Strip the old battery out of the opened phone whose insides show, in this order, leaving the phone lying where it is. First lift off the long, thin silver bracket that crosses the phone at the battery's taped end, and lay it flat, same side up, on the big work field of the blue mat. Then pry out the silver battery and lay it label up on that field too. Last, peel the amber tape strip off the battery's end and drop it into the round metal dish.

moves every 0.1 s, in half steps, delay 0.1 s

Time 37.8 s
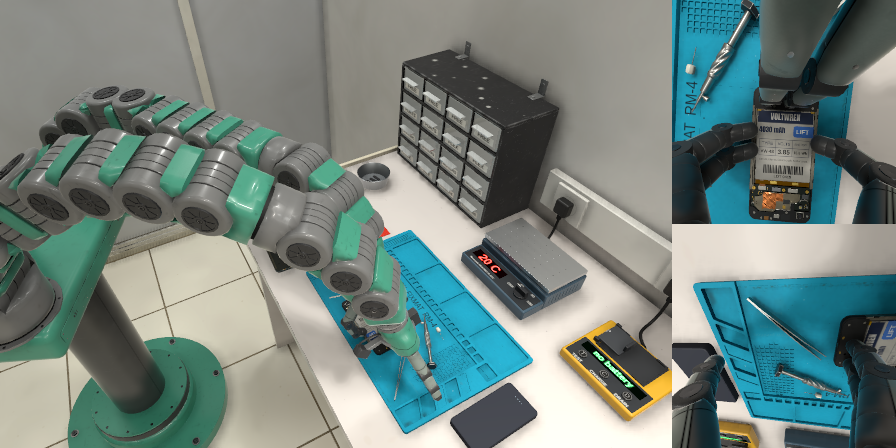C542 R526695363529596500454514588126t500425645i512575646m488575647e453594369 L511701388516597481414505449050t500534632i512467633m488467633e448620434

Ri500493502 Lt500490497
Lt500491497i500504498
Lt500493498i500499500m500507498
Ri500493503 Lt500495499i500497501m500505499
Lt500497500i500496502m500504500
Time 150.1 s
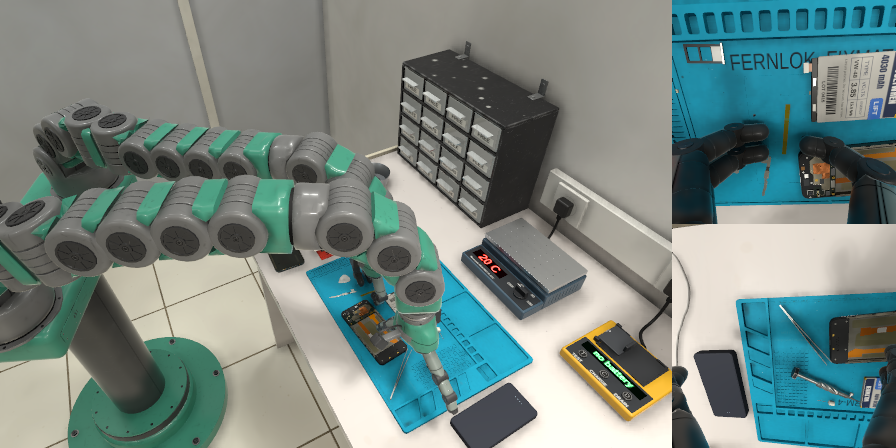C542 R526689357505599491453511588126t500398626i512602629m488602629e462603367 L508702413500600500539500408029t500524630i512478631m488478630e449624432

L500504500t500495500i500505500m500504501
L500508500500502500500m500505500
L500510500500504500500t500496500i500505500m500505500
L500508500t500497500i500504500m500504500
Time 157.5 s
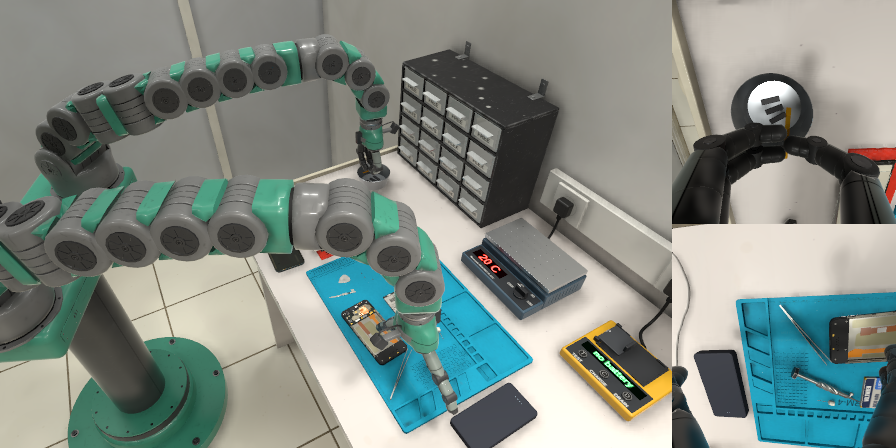C542 R526689357505599491453511588126t500398626i512602629m488602629e462603367 L513692514500600500537500407000t500508629i512495630m488495630e453607498

L501508515
L499504506
hold
hold
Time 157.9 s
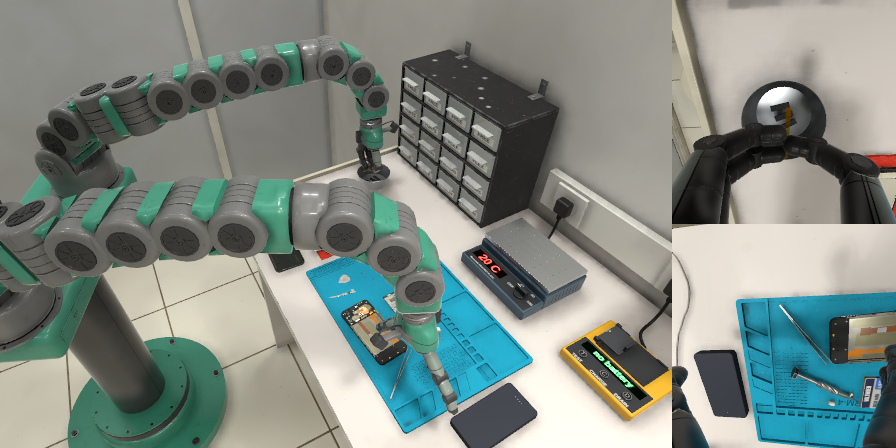C542 R526689357505599491453511588126t500398626i512602629m488602629e462603367 L513693516500600500537500407000t500508629i512495630m488495630e454608499

L504510501
L505520503
L505524505
L503520505
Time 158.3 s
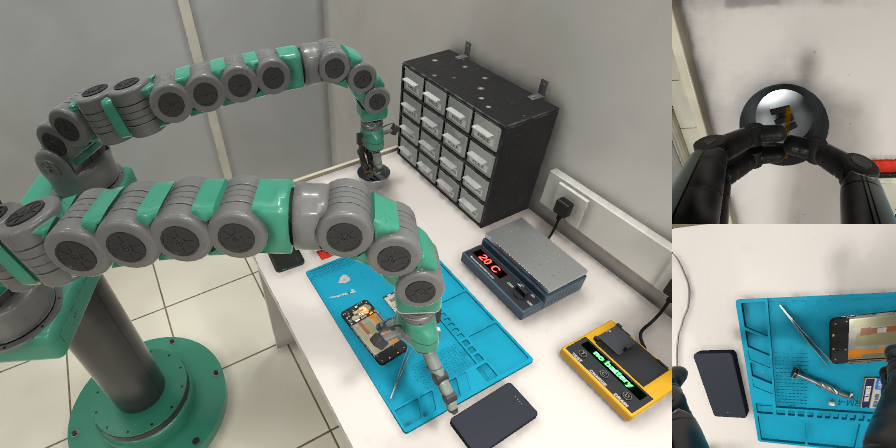C542 R526689357505599491453511588126t500398626i512602629m488602629e462603367 L514696516500600500537500407000t500508629i512495630m488495630e455611499

L503512503
hold
L500500500
hold
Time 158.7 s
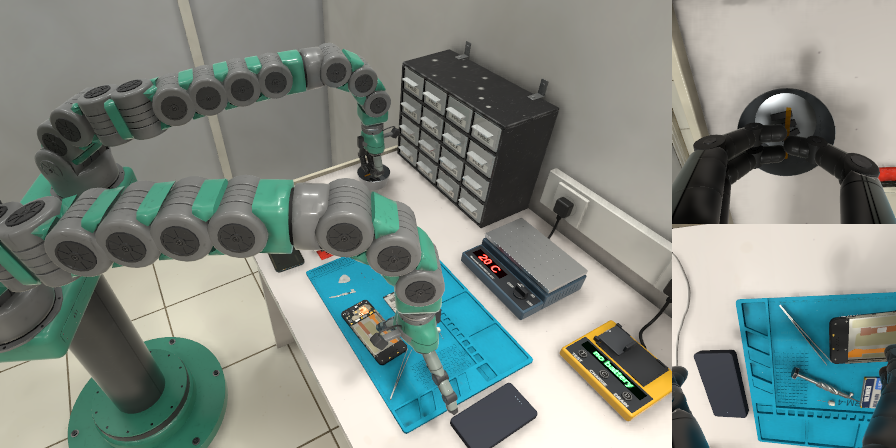C542 R526689357505599491453511588126t500398626i512602629m488602629e462603367 L514697517500600500537500407000t500508629i512495630m488495630e455612500

hold
Lt500500499i500499500m500499500
Lt500506500i500493500m500493500
Lt500509501i500489501m500489501
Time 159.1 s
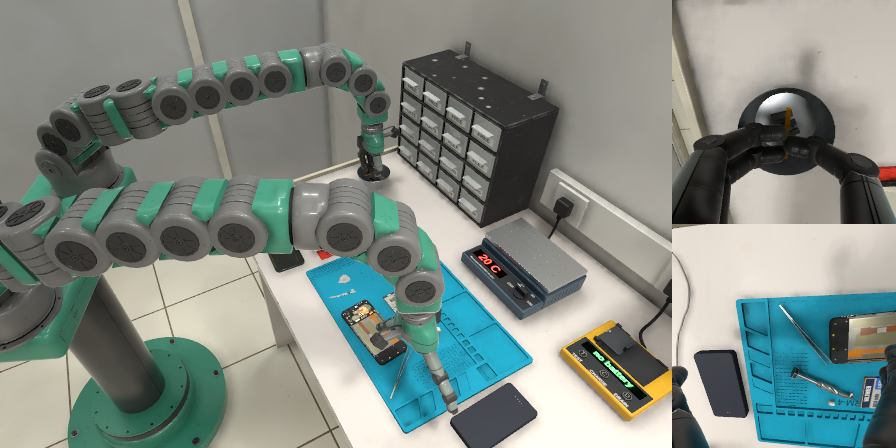C542 R526689357505599491453511588126t500398626i512602629m488602629e462603367 L514697517500600500537500407000t500508628i512494630m488494630e455612500

Lt500510502
Lt500506501
Li500497500m500497500
hold
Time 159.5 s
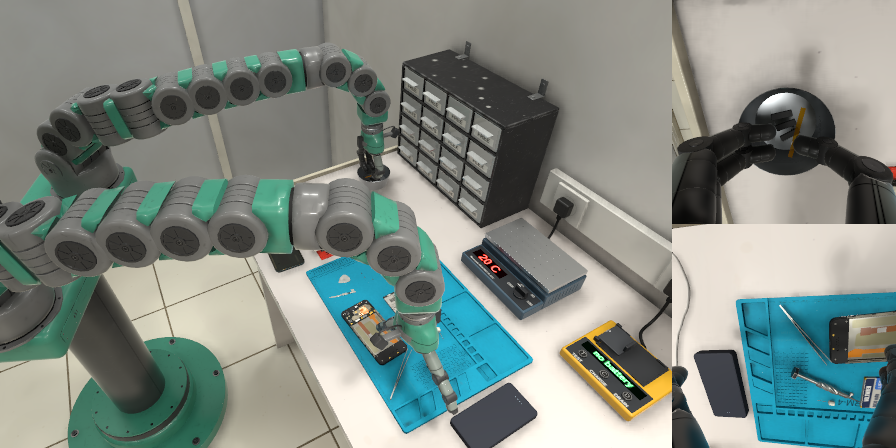C542 R526689357505599491453511588126t500398626i512602629m488602629e462603367 L514697517500600500537500407017t500518630i512484631m488484631e455612500

hold
hold
Lt500499500
hold
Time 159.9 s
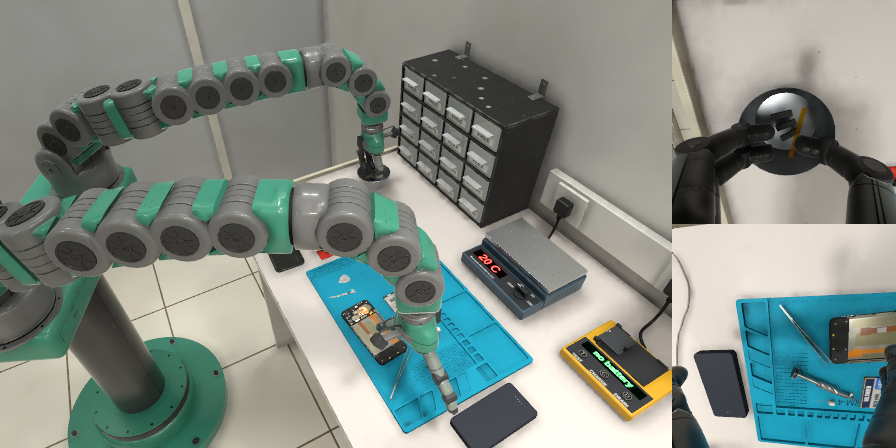C542 R526689357505599491453511588126t500398626i512602629m488602629e462603367 L514697517500600500537500407018t500519630i512483631m488483631e455612500

hold
L500496500
L500494500
hold
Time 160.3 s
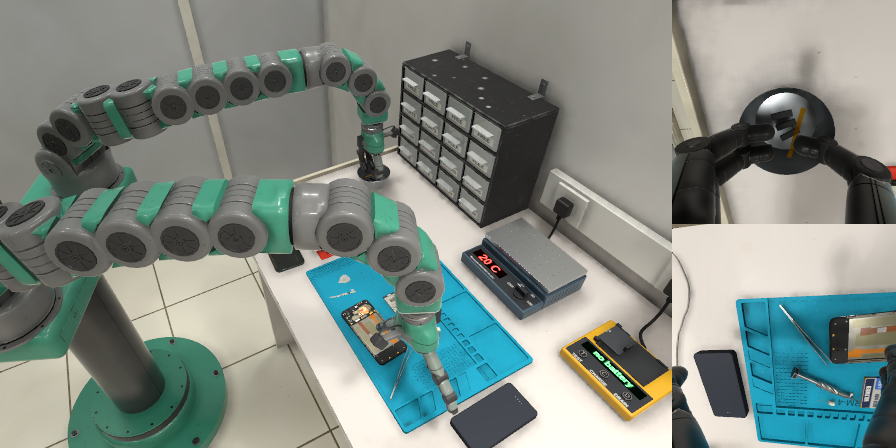C542 R526689357505599491453511588126t500398626i512602629m488602629e462603367 L514697517500600500537500407017t500518630i512483631m488483631e455612500

hold
hold
L500496502t500506500i500495500m500495500
L499492506t500512501i500489500m500489500
L496492507t500516502i500484502m500484502
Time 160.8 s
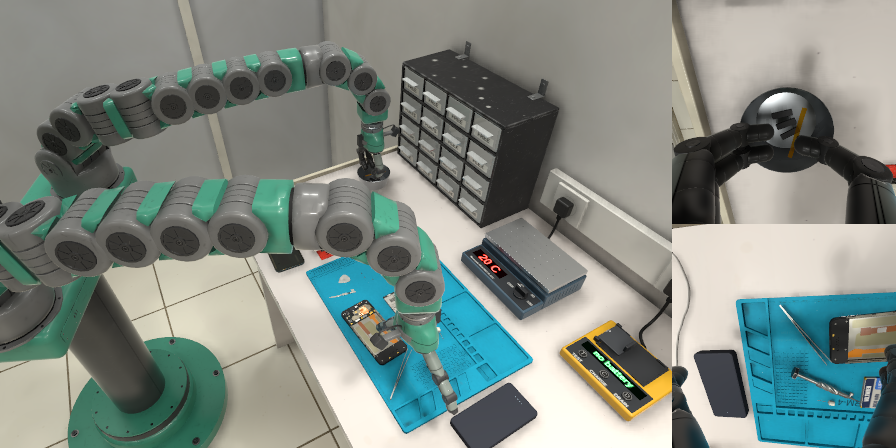C542 R526689357505599491453511588126t500398626i512602629m488602629e462603367 L514696517500600500537500407026t500522630i512479631m488479631e455611500

L496492507t500516507i500485507m500485507
L496492507t500512508m500489507
L496492509i500492507m500492507
L496494507m500495504
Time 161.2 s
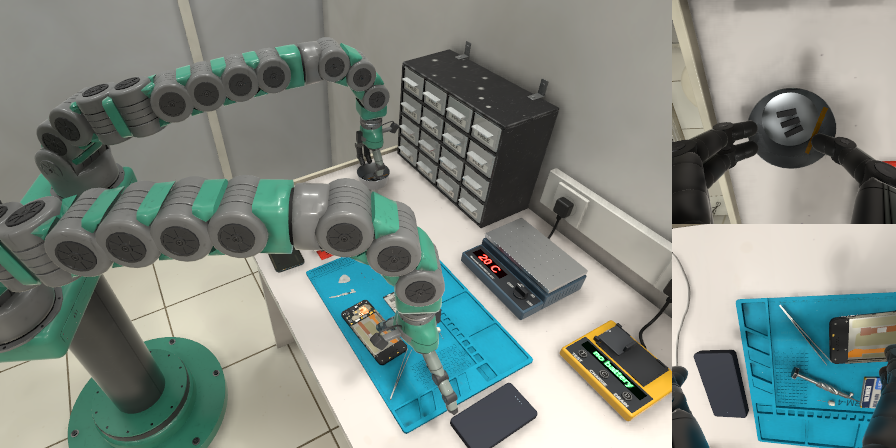C542 R526689357505599491453511588126t500398626i512602629m488602629e462603367 L513694519500600500537500407056t500538637i512465637m488465637e454610501

L496494507m500496503
L496498507
L498500508m500499500
L498500508
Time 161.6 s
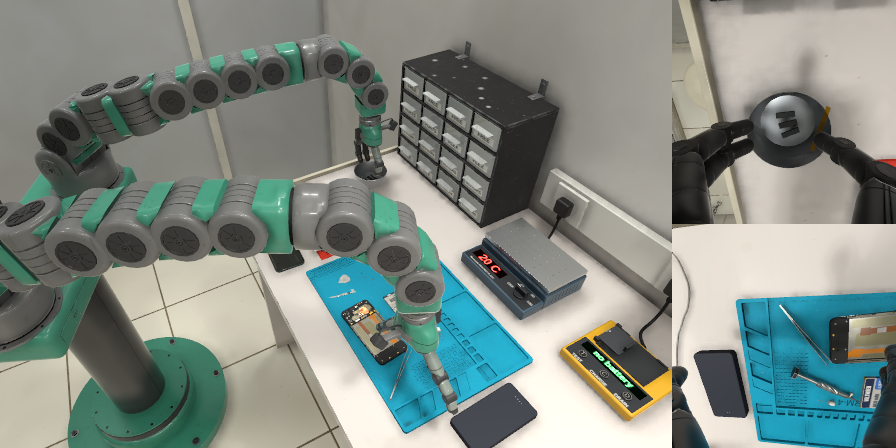C542 R526689357505599491453511588126t500398626i512602629m488602629e462603367 L512693520500600500537500407062t500540639i512461640m488460641e454609502

L496500507m500501499
L496500507
L496500507
L496500507
